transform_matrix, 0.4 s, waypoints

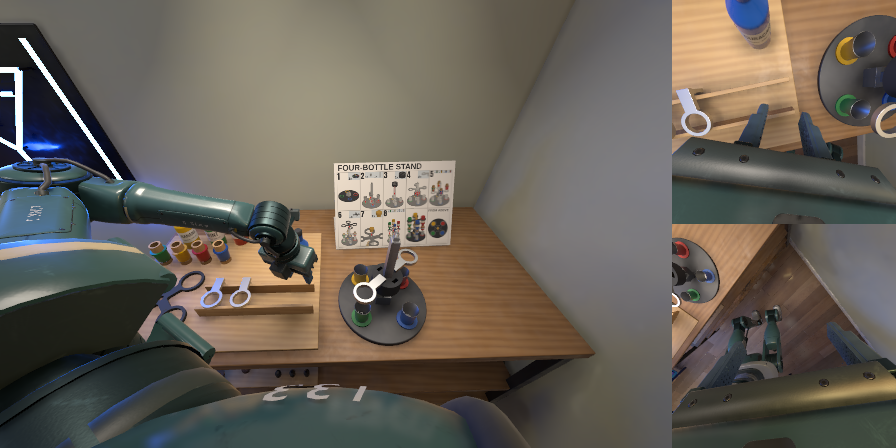R 310 -278 460, 0 0 -100, 0 -100 0, 110. L 351 289 147, 24 1 -97, 13 -99 2, 42. Base. Head 30 40. Camera 103 43 595, 66 38 -64, 50 -87 0
right matrix: 1.000 -0.001 0.000 0.310 -0.001 -1.000 0.002 -0.278 0.000 -0.002 -1.000 0.460; gripper: 0.110
left matrix: 0.962 0.135 0.238 0.351 0.137 -0.991 0.010 0.289 0.237 0.023 -0.971 0.147; gripper: 0.042
base: 0.000 0.000 0.000
head: 0.523 0.699

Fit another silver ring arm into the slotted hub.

right matrix: 1.000 -0.001 0.000 0.310 -0.001 -1.000 0.001 -0.278 0.000 -0.001 -1.000 0.460
left matrix: 0.829 0.515 0.216 0.288 0.506 -0.857 0.099 0.437 0.237 0.027 -0.971 0.119
head: 0.522 0.699
